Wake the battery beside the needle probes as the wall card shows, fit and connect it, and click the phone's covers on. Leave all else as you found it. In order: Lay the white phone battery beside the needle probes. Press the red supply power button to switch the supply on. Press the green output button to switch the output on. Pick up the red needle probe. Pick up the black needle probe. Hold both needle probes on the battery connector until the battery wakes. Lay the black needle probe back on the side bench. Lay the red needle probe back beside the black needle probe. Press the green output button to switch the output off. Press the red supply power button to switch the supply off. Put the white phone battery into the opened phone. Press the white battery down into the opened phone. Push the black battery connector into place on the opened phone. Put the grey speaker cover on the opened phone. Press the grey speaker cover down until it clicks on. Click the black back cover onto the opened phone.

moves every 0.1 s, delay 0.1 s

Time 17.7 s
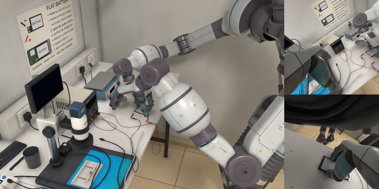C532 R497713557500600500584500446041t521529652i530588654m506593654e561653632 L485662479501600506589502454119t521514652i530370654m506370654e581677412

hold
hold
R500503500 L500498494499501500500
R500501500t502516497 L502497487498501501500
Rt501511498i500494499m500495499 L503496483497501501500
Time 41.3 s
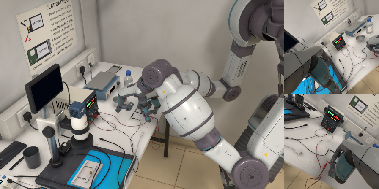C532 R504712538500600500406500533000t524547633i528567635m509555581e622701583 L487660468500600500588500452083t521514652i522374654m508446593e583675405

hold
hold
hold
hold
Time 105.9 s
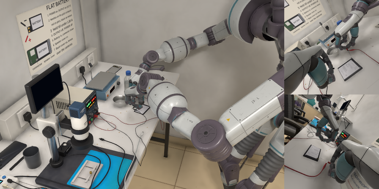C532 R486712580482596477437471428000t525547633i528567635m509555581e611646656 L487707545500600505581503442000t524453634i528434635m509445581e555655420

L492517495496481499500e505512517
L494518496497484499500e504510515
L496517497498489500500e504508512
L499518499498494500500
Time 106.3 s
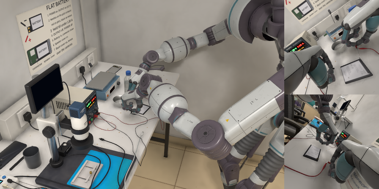C532 R485712580482596477437471428000t525547633i528567635m509555581e611646656 L483714543501600502593500463000t524453634i528434635m509445581e557660427

L499514500i500503498
L500509500t500499500i500501500
Lt500501500i500499500
hold
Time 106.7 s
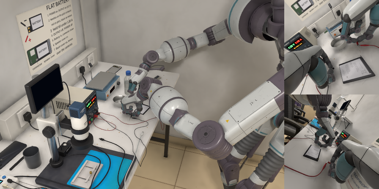C532 R485712580482596477437471428000t525547633i528567635m509555581e611646656 L483719543500600501594500467000t524454634i528433635m509445581e559662429

Lt500501500i500499500
Lt500502500i500498500
Lt500503500i500497500
Lt500502500
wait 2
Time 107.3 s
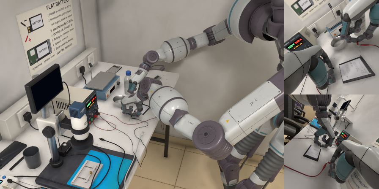C532 R486712580482596477437471428000t525547633i528567635m509555581e611646656 L483719543500600500594500467000t524457634i528430635m509445581e559662429

Lt500501500i500499500
L500499500t500504500i499495500m500501504
Lt500503500i499495500m500500507
Lm500500508
Lm500500507
Lm500500505
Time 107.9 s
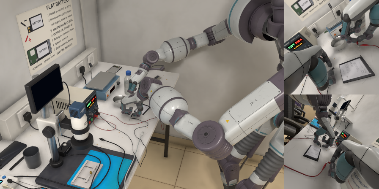C532 R486712580482596477437471428000t525547633i528567635m509555581e611646656 L483719543500600500594500467004t524460634i527425635m509445588e559662429

Li500499500m500500503
L500499501t500503500i499496500
L500498501
hold
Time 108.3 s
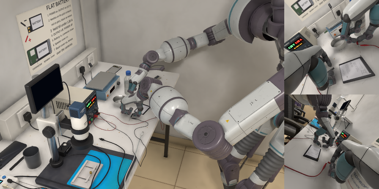C532 R486712580482596477437471428000t525547633i528567635m509555581e611646656 L483718543500600500594500467007t524461634i526422635m509445592e559662429

hold
hold
R502498495504506499500 L500489499t500502500i500498500
R505496488507511498500 L500477499
R507493483507514498500e504502499 L500468492e493487488
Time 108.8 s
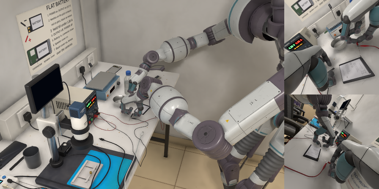C532 R486712579482596480435473429000t525547633i528567635m509555581e611644657 L483717543500600500594500467010t524463634i526420635m509445592e559662429

R508493483507515498500e517535481 L502467483500501500500e494486479
R509490483506517498500e523549471 L503466471500502500500e498486469
R512487483504518497500e520546469 L504470460500503500500e503486461
R515486482503518496500e516541469 L503471454500503500500e506484456
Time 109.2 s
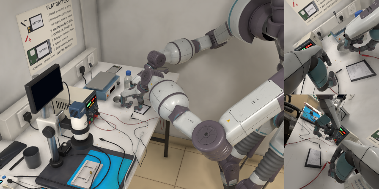C532 R489709573483598493420482443000t525547634i528566635m509555581e616653652 L484703537500600500594500465012t524464634i526419635m509445592e557657421

R517488481502518495500 L504473453500503499500e508484456
R517492479502518495500 L503472453500503499500e509483457
R517496478501518495500 L503473453500503499500e511482458
R516499476501518494500 L504472453500503499500e512480459
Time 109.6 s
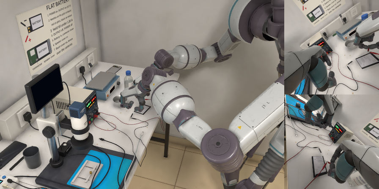C532 R496704565488599499407488466000t525547634i528566635m509555581e621669638 L485691517499600501592501461012t524464634i526419635m509445592e560650402

R515500474501518494500 L504471453500503499500e514479460
R511502472501518495500 L504473453500503499500e515479461
R507504469500518496500 L503472453500503499500
R504506466500518497500 L503473453499503499500
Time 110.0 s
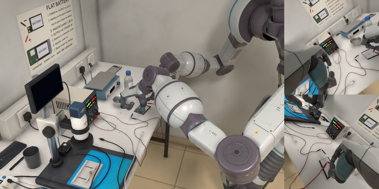C532 R502704555495600500400495492000t525547634i528566635m509555581e621683622 L486680498499600501590501457012t524464634i526419635m509445592e566642385

R503506465500518497500 L503472453500503500500
R502512466500517497500 L504472453500503500500
R502519468500516497500 L504473453500503499500e521476467
R501524475501513498500 L503480467
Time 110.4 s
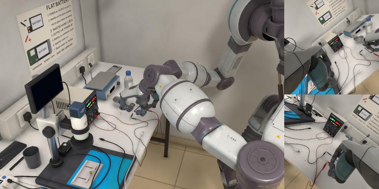C532 R503707541498600499402499518000t525547634i528566635m509555581e617695600 L487668478499600500588501453012t524464634i526419635m509445592e574634370

R501525484501509499500 L500491485500501499500
R500522492501505500500
R500517498t500502499
R500510500t500501500i500499499
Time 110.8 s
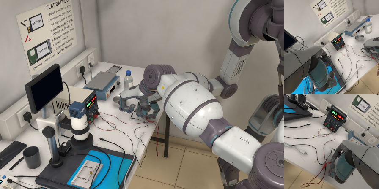C532 R503717534500600500405500532000t525547634i528566635m509555581e619700588 L488663469500600500587500451012t524464634i526419635m509445592e578629364

Rt500500499i500501500
Rt500499500
Ri500501500
Rt500498500i500501500 L500500500
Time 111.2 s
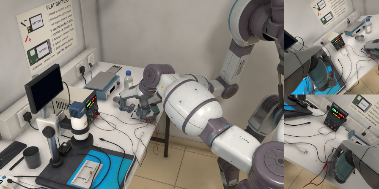C532 R503719534500600500405500533000t525546633i528567635m509555581e620700587 L488663469500600500587500451012t524464634i526419635m509445592e578629364

Rt500497500i500503500
hold
Rt501500500i500501500
Rt500497500i499503500m500500501
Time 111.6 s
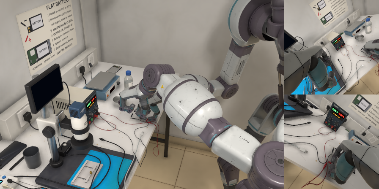C532 R503719534500600500405500533000t525543633i528570635m509555581e620700588 L488663469500600500587500451012t524464634i526419635m509445592e578629364

R500499500i499505500m500499506
Rt499498500m500500507
Rm500500507
Rm500500506
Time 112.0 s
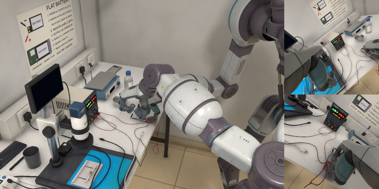C532 R503719534500600500405500533003t524541633i527574635m509555586e620700588 L488663469500600500587500451012t524464634i526419635m509445592e578629364

hold
Rt500497500i499504500
R500499500t500496500m500500501
R500498500e497498502
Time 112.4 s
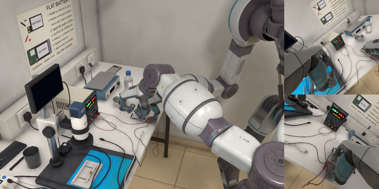C532 R503719534500600500405500533004t524540633i527576635m509555592e619700587 L488663469500600500587500451012t524464634i526419635m509445592e578629364

hold
hold
hold
hold
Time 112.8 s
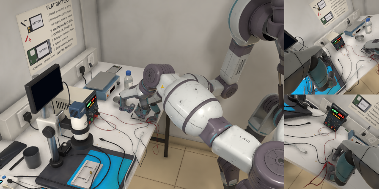C532 R503718534500600501405500533009t524537633i526579635m509555592e619700588 L488663469500600500587500451012t524464634i526419635m509445592e578629364

hold
hold
hold
hold
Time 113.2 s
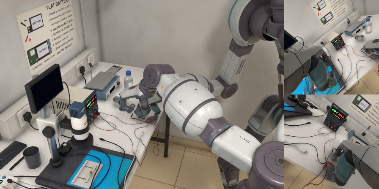C532 R503718534500600501405500533009t524537633i526579635m509555592e619700588 L488663469500600500587500451012t524464634i526419635m509445592e578629364

hold
hold
hold
hold
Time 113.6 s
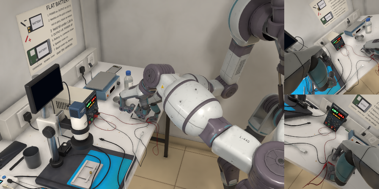C532 R503718534500600501405500533009t524537633i526579635m509555592e619700588 L488663469500600500587500451012t524464634i526419635m509445592e578629364

R500487500t500498500i500502500
R498474499t500499500i500501500
R487469494501500504500t500496500i499504500
R474473489503500509500t500499500i499501500
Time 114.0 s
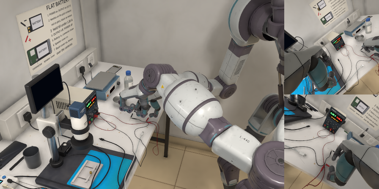C532 R502711533499600500405499533011t524536633i526580635m509555592e617700587 L488663469500600500587500451012t524464634i526419635m509445592e578629364

R462480484505500513500t500496500i499504500e471500491
R454487481505500516500t500498500i500502500e470499490
R451490480505500517500t500495500i499505500e473499488
R451491479506499518500t501499500i500501500e474499487
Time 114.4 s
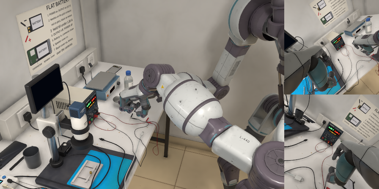C532 R485703527480598507408479532017t524532633i525584635m509555592e605700583 L488663469500600500587500451012t524464634i526419635m509445592e578629364

R451490479506499519500t500496500i499504500e475498487
R454492480505500518500t500494500i499506500e477498487
R470495487503500512500t498491505i498509505
R489499495t497490511i498507508
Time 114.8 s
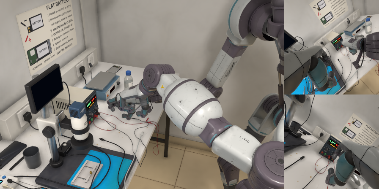C532 R464699519457589516416455529026t524526634i525590636m509555592e594699577 L488663469500600500587500451012t524464634i526419635m509445592e578629364

Rt497494509i498507509
hold
Rt500499502
Rt500499501
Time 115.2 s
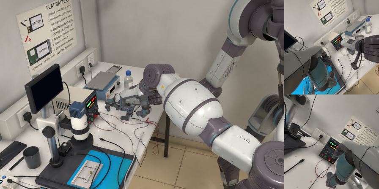C532 R463698519455588516417453528038t521518644i522599646m509555592e592699577 L488663469500600500587500451012t524464634i526419635m509445592e578629364

Rt501499501
hold
hold
Rt506502501i500504501m500500502
Rt536518501i501521501m499499519
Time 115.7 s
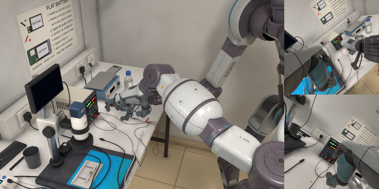C532 R463699519455588516417453528039t522517645i522599646m509555593e592699577 L488663469500600500587500451012t524464634i526419635m509445592e578629364

Rt561543490i504548495m497536555
Rt560566470i508563480m497601551
Rt529577455i510546479m499623513
Rt488570456i511522485m501588480
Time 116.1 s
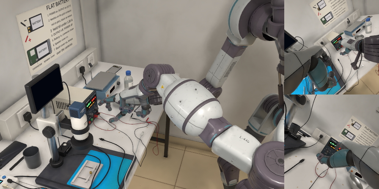C532 R463699519455588516417453528051t592571627i528660635m505624657e593699577 L488663469500600500587500451012t524464634i526419635m509445592e578629364

Rt481542473i508510491
Rt488515490i504504496m500507494
Rt495496507i502493507m500476514
Rt490485518i503481517m500407518
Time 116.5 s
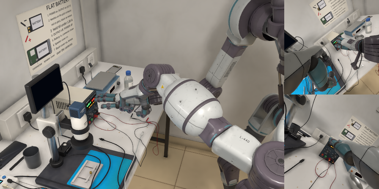C532 R463699519455588516417453528032t579625593i537674624m506681634e593699577 L488663469500600500587500451012t524464634i526419635m509445592e578629364

Rt479479521i503475519m501375471
Rt471479515i502473516m501407429
Ri500481510m501465436
Rt488494501i500489505
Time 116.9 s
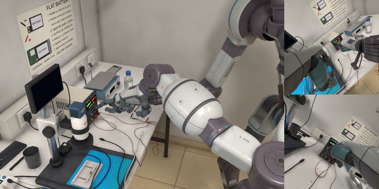C532 R463699519455588516417453528000t551601616i541643647m507550595e593699577 L488663469500600500587500451012t524464634i526419635m509445592e578629364

Rt497497501m500500492
Rt499497501m500500497
R499509501t500498501
R496525501t500499500
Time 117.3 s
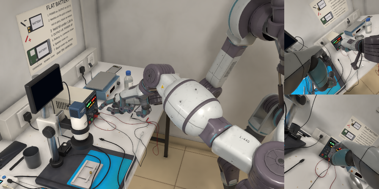C532 R463699519455588515417453528000t545596617i540636650m507550580e593699577 L488663469500600500587500451012t524464634i526419635m509445592e578629364

R495538502
R494542502499500500500e507501503
R491536503
R485525505
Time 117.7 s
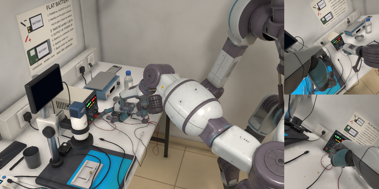C532 R460714520456588515416453529000t545596617i540636650m507550580e595700577 L488663469500600500587500451012t524464634i526419635m509445592e578629364

R482515506
R483507506
R486502506
R487500505
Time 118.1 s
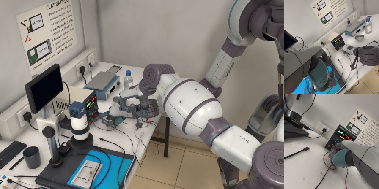C532 R453720522456588515416453529000t545596617i540636650m507550580e593699577 L488663469500600500587500451012t524464634i526419635m509445592e578629364

R490499504
Ri500503499
R501500500i500506498
R508501496
